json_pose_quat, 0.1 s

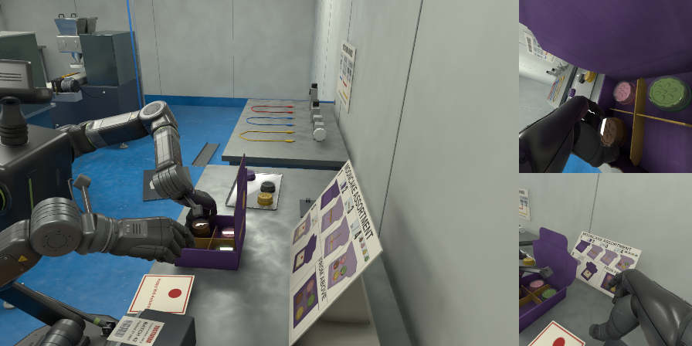R 562 -289 211, 18 49 -85, 93 19 31, 48, tips 15 4 125, 15 90 126, 6 44 74, -10 41 66, -21 39 60. L 534 48 52, -20 19 -96, -68 -73 0, 33, tips 15 -14 124, 15 -78 125, 6 -45 64, -10 -42 57, -22 -41 52. Base. Camera 782 -867 656, -7 91 -42, 100 9 2
{"right": {"position": [0.562, -0.289, 0.211], "rotation": [0.078, -0.580, -0.768, -0.261], "gripper": 0.048, "thumb": [0.015, 0.004, 0.125], "index": [0.015, 0.090, 0.126], "middle": [0.006, 0.044, 0.074], "ring": [-0.010, 0.041, 0.066], "little": [-0.021, 0.039, 0.060]}, "left": {"position": [0.534, 0.048, 0.052], "rotation": [0.052, -0.922, 0.361, 0.131], "gripper": 0.033, "thumb": [0.015, -0.014, 0.124], "index": [0.015, -0.078, 0.125], "middle": [0.006, -0.045, 0.064], "ring": [-0.010, -0.042, 0.057], "little": [-0.022, -0.041, 0.052]}, "base": [0.000, 0.000, 0.000]}

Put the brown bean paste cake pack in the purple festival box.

{"right": {"position": [0.562, -0.288, 0.212], "middle": [0.006, 0.044, 0.075], "little": [-0.021, 0.039, 0.059]}, "left": {"position": [0.534, 0.048, 0.036], "rotation": [0.052, -0.922, 0.361, 0.130], "gripper": 0.017, "thumb": [0.016, -0.020, 0.124], "index": [0.016, -0.071, 0.125], "ring": [-0.010, -0.041, 0.058], "little": [-0.021, -0.040, 0.053]}}
